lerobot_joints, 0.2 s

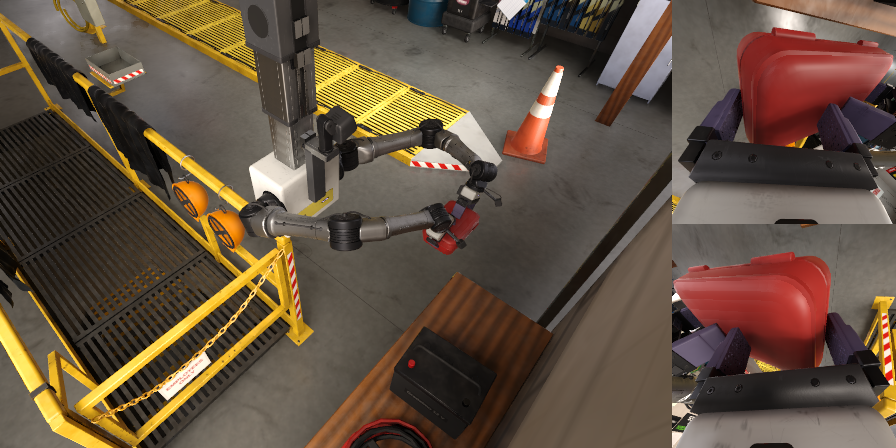R joints 113 -9 -113 67 -44 51 61, 531 219 219, 0 48 -88, 0 -88 -48, 94. L joints 97 64 -88 91 -61 85 28, 530 354 220, 1 -48 -88, 0 -88 48, 94. Torso joints 378. Base. Camera 890 -734 1363, -45 48 -76, 73 68 -1
{"right_j1.pos": 113.0, "right_j2.pos": -8.7, "right_j3.pos": -112.8, "right_j4.pos": 66.7, "right_j5.pos": -43.7, "right_j6.pos": 51.3, "right_j7.pos": 60.6, "right_grip.pos": 100, "left_j1.pos": 97.2, "left_j2.pos": 64.3, "left_j3.pos": -87.8, "left_j4.pos": 91.4, "left_j5.pos": -61.4, "left_j6.pos": 84.7, "left_j7.pos": 28.3, "left_grip.pos": 100, "t1.pos": 377.8, "forward.pos": 0.0, "left.pos": 0.0, "turn_left.pos": 0.0}

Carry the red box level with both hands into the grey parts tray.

{"right_j1.pos": 112.7, "right_j2.pos": -8.8, "right_j3.pos": -112.4, "right_j4.pos": 66.9, "right_j5.pos": -43.6, "right_j6.pos": 50.0, "right_j7.pos": 60.6, "right_grip.pos": 100, "left_j1.pos": 96.9, "left_j2.pos": 64.2, "left_j3.pos": -87.6, "left_j4.pos": 91.7, "left_j5.pos": -60.3, "left_j6.pos": 84.1, "left_j7.pos": 28.2, "left_grip.pos": 100, "t1.pos": 377.9, "forward.pos": -47.3, "left.pos": 0.0, "turn_left.pos": -0.1}
